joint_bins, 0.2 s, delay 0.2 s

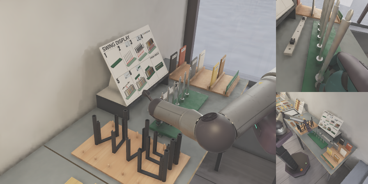R joints -46 101 -64 97 60 44 108, 474 -167 23, 29 -25 -92, -64 -76 1, 6, tips 14 32 124, 18 62 125, 7 45 63, -10 42 56, -22 42 51. Torso joints 830. Base. Camera 393 773 773, 17 -83 -53, -98 -21 1

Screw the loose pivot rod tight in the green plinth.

137 129 123 113 123 153 153 0 129 128 129 128 128 128 128 128 128 128 128 128 128 128 128 128 128 128 128
